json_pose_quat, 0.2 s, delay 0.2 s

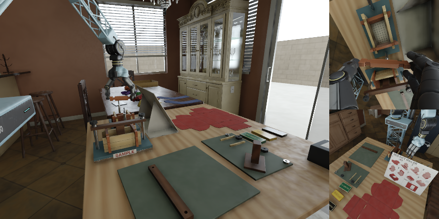R 552 447 239, 0 1 -100, 94 -35 0, 136, tips 0 -80 176, 30 69 179, 0 79 177, -30 69 179. Base. Camera 411 -574 439, 37 88 -29, 92 -40 -4
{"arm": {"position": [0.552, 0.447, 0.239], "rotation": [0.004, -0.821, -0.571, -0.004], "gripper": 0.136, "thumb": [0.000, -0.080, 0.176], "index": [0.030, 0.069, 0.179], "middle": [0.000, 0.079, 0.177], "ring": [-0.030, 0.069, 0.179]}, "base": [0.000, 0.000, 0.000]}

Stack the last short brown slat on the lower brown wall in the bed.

{"arm": {"position": [0.553, 0.551, 0.226], "rotation": [0.009, -0.759, -0.651, -0.007], "gripper": 0.121, "thumb": [0.000, -0.074, 0.178], "index": [0.030, 0.069, 0.178], "middle": [0.000, 0.069, 0.179]}}
